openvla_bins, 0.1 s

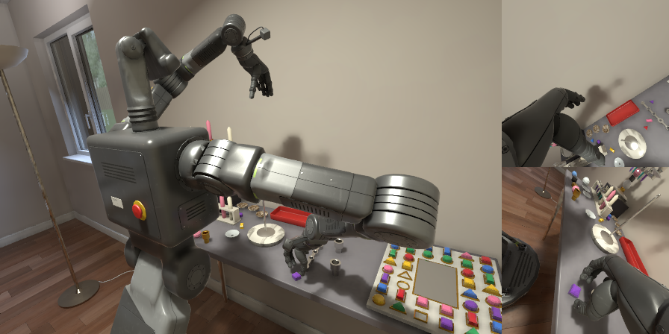R 150 327 825, 10 95 30, -45 -22 86, 37, tips 15 21 124, 24 73 125, 7 73 125, -10 40 66, -21 39 60. L 37 -258 898, 9 95 29, -58 29 -76, 96, tips 15 12 123, 21 -106 124, 4 -106 125, -13 -107 122, -28 -104 102. Base. Camera 608, -9 -95 -29

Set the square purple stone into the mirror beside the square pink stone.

128 128 128 128 128 128 98 128 128 128 128 128 128 128 128 128 128 128 128 128 128 128 128 128 128 128 128 128 255 128 128 128 128 128 128 128 128 128 128 128 128 128 128 128 128 128 128
